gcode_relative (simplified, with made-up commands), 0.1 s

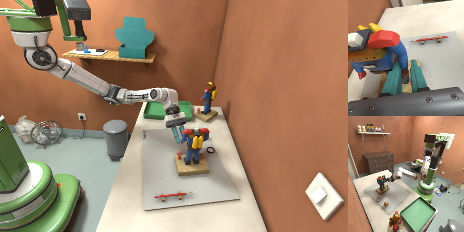R 940 -220 162, 24 -76 -61, -97 -22 -10, 21. Base. Camera 808 -863 699, 12 84 -53, 99 -10 6

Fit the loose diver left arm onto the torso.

G91 G1 X-1.6 Y4.3 Z3.3 A0.0 B0.0 C0.0 S29.6
